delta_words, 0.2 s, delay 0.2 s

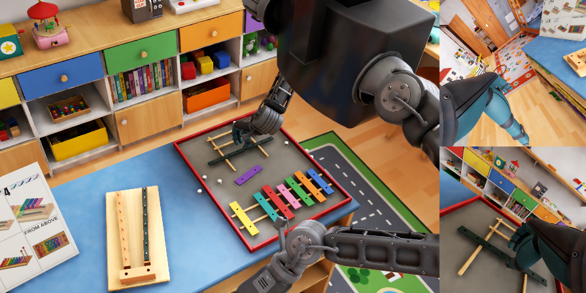R 85 1121 1134, -2 100 3, -51 -4 86, 22, tips 15 29 124, 24 65 125, 6 65 125, -10 40 66. L 75 932 443, 0 100 0, 86 0 50, 96, tips 15 12 123, 21 -106 124, 4 -106 125, -13 -107 122. Camera 1171, 1 71 71, 100 -1 0

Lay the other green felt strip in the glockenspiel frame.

R right 1 down 8 tipaway 0 close 1t500500500i500500500m500500500r500500500 L right 0
